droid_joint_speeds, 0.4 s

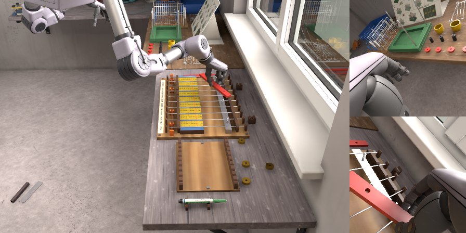R joints -16 29 106 6 -56 38, 404 -447 89, 1 0 -100, 92 -39 1, 19, tips 16 28 125, 22 62 125, 5 62 125, -12 43 56, -28 40 50. L joints 1 27 112 23 -75 10, 487 387 191, 0 0 -100, -100 0 0, 96, tips 15 12 123, 26 -105 124, 5 -106 125, -16 -106 122, -40 -102 103. Torso joints 571. Base. Camera -720 -1145 743, 65 54 -53, 63 -78 -1

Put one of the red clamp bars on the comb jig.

[-0.54, 0.60, -0.02, -0.15, 0.09, 1.35, 0.96, 0.000, 0.000, 0.000, 0.000, 0.000, 0.000, 0.000, 0.000, 0.000, 0.000, 0.000, 0.000, 0.000, 0.000, 0.000, 0.00, 0.00, 0.00, 0.00, 0.00, 0.00, 0.00, 0.000, 0.000, 0.000, 0.000, 0.000, 0.000, 0.000, 0.000, 0.000, 0.000, 0.000, 0.000, 0.000, 0.000, 0.000, 0.000, 0.000, 0.000, 0.000]
